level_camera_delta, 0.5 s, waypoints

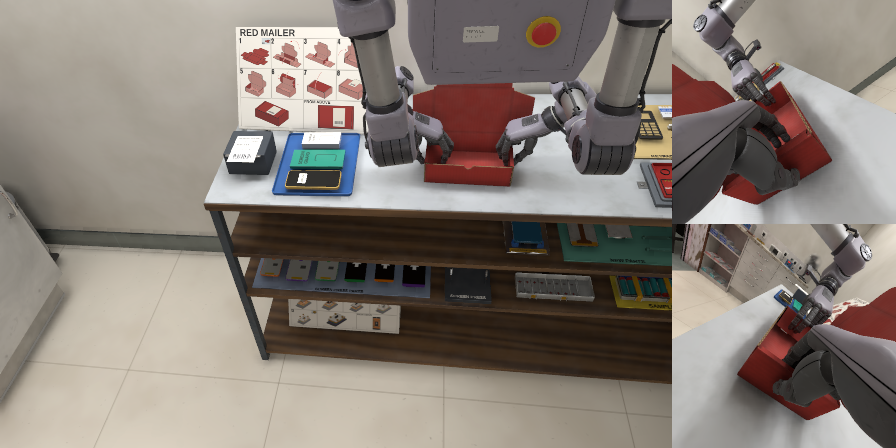R 374 944 1124, -19 98 4, -97 -19 16, 3, tips 15 37 124, 21 55 125, 5 55 124, -12 43 55, -28 40 51. L 175 945 1155, 16 99 -3, -97 16 16, 40, tips 15 -21 124, 23 -76 126, 5 -76 125, -11 -40 66, -27 -37 60. Base. Camera 987, -6 71 70, 100 9 0

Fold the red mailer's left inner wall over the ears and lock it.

R498503499500500501497t508539480i498476487m500482488r500499501l500500500 L493502501501500507479t501493499i500506499m500506500r500500498l500499498 B500500500
